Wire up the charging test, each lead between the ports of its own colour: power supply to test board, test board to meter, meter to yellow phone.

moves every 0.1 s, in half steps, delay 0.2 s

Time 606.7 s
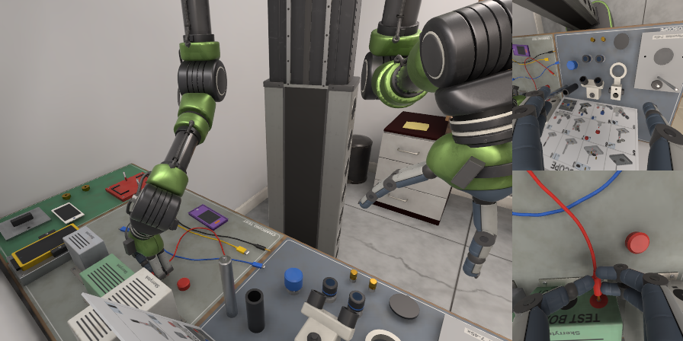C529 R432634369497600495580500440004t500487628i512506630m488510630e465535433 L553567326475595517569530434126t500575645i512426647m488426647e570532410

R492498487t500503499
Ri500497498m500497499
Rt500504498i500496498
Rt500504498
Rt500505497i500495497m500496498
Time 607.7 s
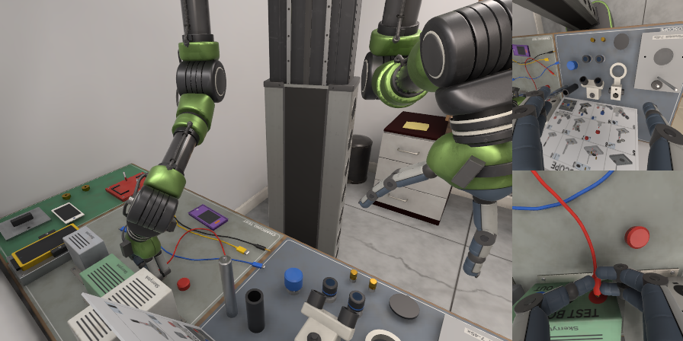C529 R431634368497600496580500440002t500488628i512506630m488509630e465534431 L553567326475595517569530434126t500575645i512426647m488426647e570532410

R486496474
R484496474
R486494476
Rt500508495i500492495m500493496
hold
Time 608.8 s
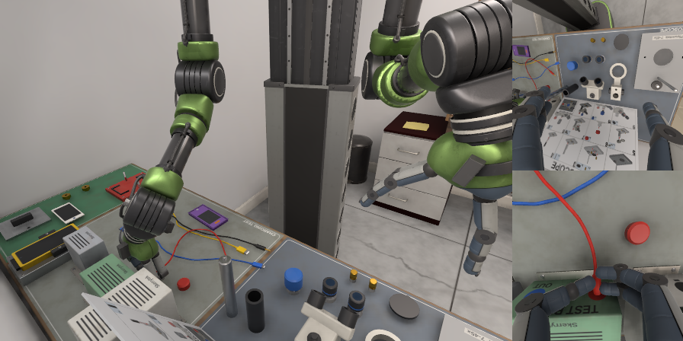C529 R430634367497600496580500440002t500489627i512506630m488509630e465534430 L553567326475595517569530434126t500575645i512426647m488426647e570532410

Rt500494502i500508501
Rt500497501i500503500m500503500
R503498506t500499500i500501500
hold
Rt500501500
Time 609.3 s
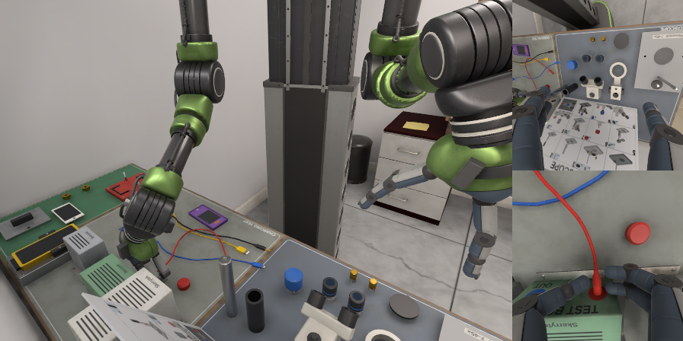C529 R431634367497600497580500440019t500481630i512517630m488517630e465534430 L553567326475595517569530434126t500575645i512426647m488426647e570532410

hold
hold
R505482503
R512462508500496500500
R529438513500486500500
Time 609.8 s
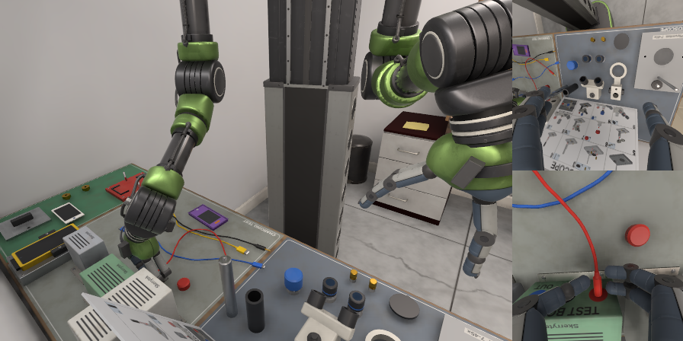C529 R431634367497600497580500440018t500482629i512517630m488517630e465534431 L553567326475595517569530434126t500575645i512426647m488426647e570532410

R548426518502474500500t500495500i500504500m500504500
R566434519502464500500t500489500i500511500m500511500
R577454522502456498500
R581474523502452498500
R583488523502452498500
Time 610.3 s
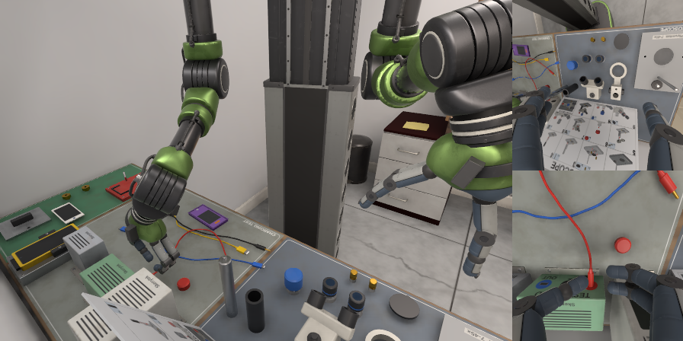C529 R439622370497600497588501453031t500475630i512523630m488523630e467534444 L553567326475595517569530434126t500575645i512426647m488426647e570532410

R583496523502452498500t500499500
R583500523502452498500
R583504523502452498500
R583508523502452498500
R579516523504454499500
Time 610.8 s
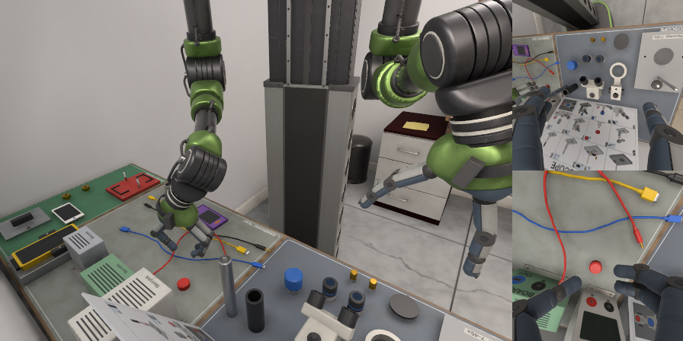C529 R455620374499600498598501483040t500471630i512528630m488528630e465533452 L553567326475595517569530434126t500575645i512426647m488426647e570532410

R574524520502456500500
R560528516502466500500
R545526513502474498500
hold
R511508504
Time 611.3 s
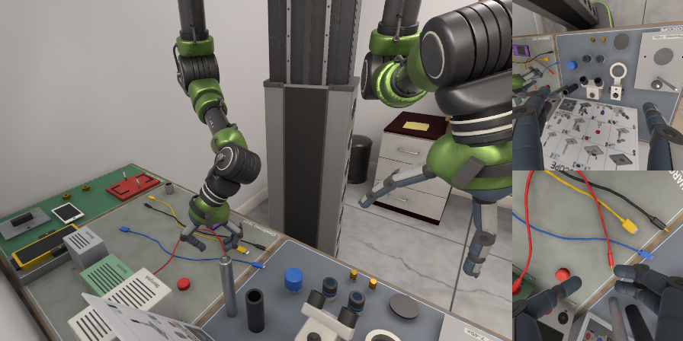C529 R470623379499600499599501515040t500471630i512528630m488528630e459532454 L553567326475595517569530434126t500575645i512426647m488426647e570532410

hold
R502500502
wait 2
R500506500t500508500i500492500m500492500
R502514502t500501500i500499500m500499500
R504526501t500504498i500497499m500497499
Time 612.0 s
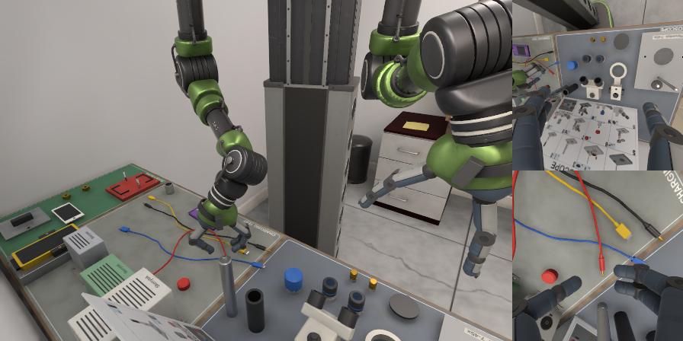C529 R474626379500600500598500521039t500471630i512528630m488528630e458533453 L553567326475595517569530434126t500575645i512426647m488426647e570532410

R507538503t500505500i500495500m500495500
R509548503t500505500i500495500m500496500
R509554505t500504501i500496501m500496501
R507554503t500503500i500496500m500496500
R504548501t500503498i500498499m500498499
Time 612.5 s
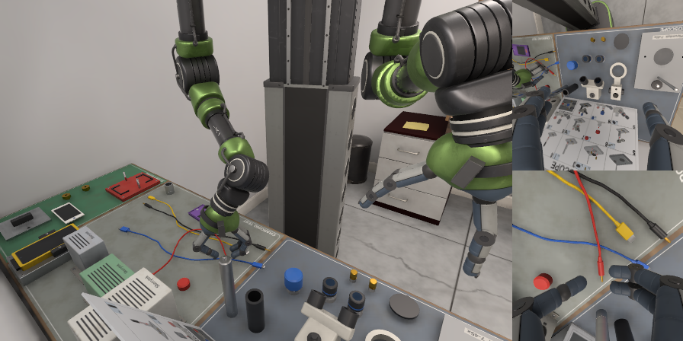C529 R475631380500600500598500521026t500479629i512521630m488522630e459533451 L553567326475595517569530434126t500575645i512426647m488426647e570532410

R502538502t500502500i500497500m500497500
R502526502t500502499i500498499m500498499
R500518502t500500501i500499500m500499500
R500514502t500502499i500498499m500498499
Rt500499501i500500501m500500501
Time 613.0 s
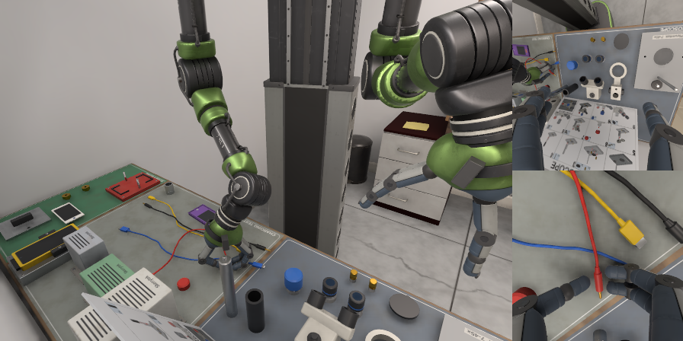C529 R476641380500600500598500521018t500482628i512517630m488517630e462534445 L553567326475595517569530434126t500575645i512426647m488426647e570532410

Rm500500501
hold
Rt500503502i500496500m500496500
hold
Ri500495500m500495500
R500506502t500503501i500495500m500495500
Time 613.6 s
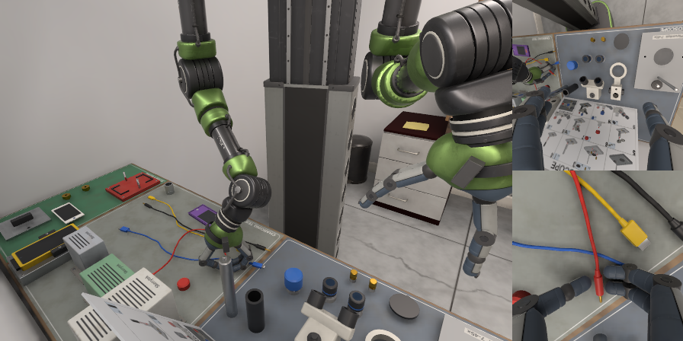C529 R475642380500600500598500521012t500485628i512514630m488514630e462534445 L553567326475595517569530434126t500575645i512426647m488426647e570532410

Rt500503501i500496500m500496500
Ri500495500m500495500
Rt500498501i500495500m500501500
Rt500501500i500498499m500498499
Rt500505498i500497498m500496498
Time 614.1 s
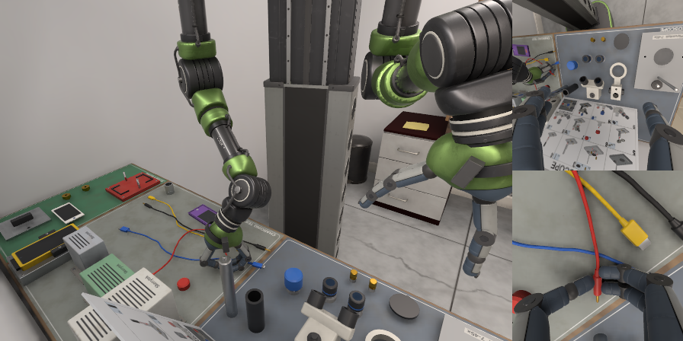C529 R475642380500600500598500521005t500487628i512509631m488510631e462534445 L553567326475595517569530434126t500575645i512426647m488426647e570532410

Rt500508497i500495497m500493497
Rm500494497
hold
hold
R500502502
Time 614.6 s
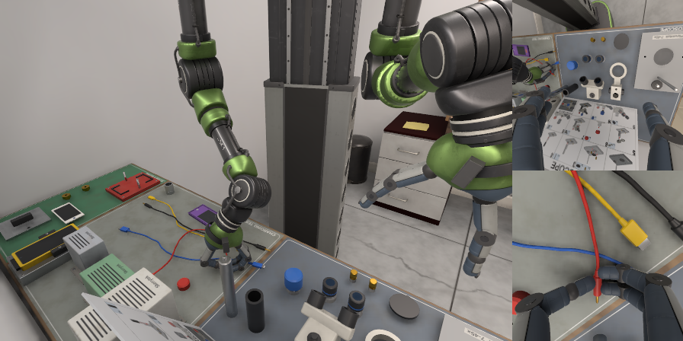C529 R476642380500600500598500521003t500489627i512509630m488510630e462534445 L553567326475595517569530434126t500575645i512426647m488426647e570532410

R500498502
R500496502
R500492502
R500486502t500504498i500496498m500496498
R499476504
R495458509
R487438508500502500500
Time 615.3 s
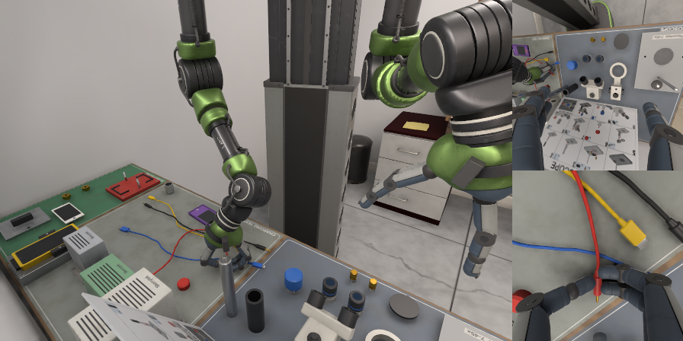C529 R476641380500600500598500521003t500489628i512509630m488510630e461534446 L553567326475595517569530434126t500575645i512426647m488426647e570532410

R467426485500510500500
R447424460500520500500
R438438443500532500500m500495498
R438456447500540502500t500505497i500495497
R450476458500544502500t500506497i500494497m500494497
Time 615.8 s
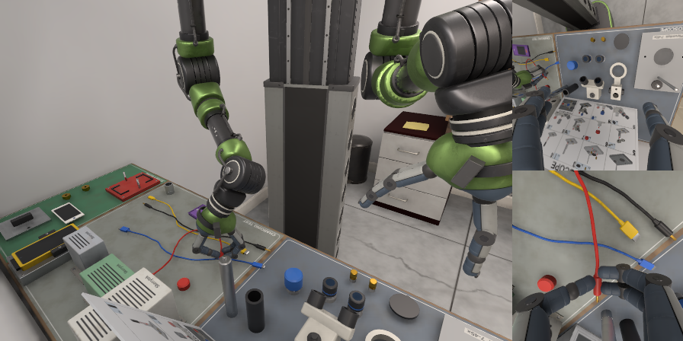C529 R470628377501600500599499514003t500489628i512509630m488510630e461533451 L553567326475595517569530434126t500575645i512426647m488426647e570532410

R461488470500546502500
R468494481500548502500t500504498i500496498m500496498
R471498487500548500500
R474498488500548500500
R472500489500548502500
